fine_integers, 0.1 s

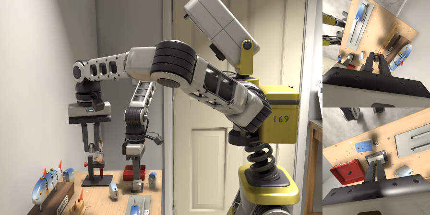R 392 39 908, 0 0 -100, 0 100 0, 7. L 477 248 1076, 0 0 -100, 94 35 0, 17. Base. Camera 189 1106 1360, 11 -98 -19, -99 -11 -1
39177,3935,90802,6,-31387,27,693,47706,24814,107605,17901,25780,-59,1659,0,0,0

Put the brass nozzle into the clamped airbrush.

39685,3800,94365,28,-31406,2,0,47702,24814,107612,17901,25780,-56,0,1,0,0
